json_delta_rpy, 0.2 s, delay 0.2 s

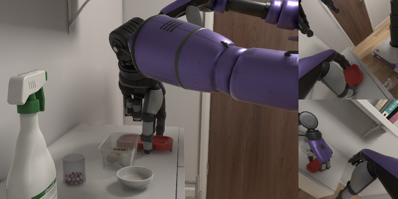R 660 62 279, 0 0 -100, 100 0 0, 168, tips 26 -18 216, 37 182 218, 7 183 219, -22 184 213, -49 181 180. L 729 262 29, 0 0 -100, 7 100 0, 92, tips 27 -22 218, 42 -140 219, 11 -140 219, -18 -73 99, -38 -73 90. Camera 641 1179 312, 10 -98 -17, -99 -11 1

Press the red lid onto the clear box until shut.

{"left": {"position": {"x": -0.4, "y": -0.1, "z": 6.4}, "grip": 0.46}}
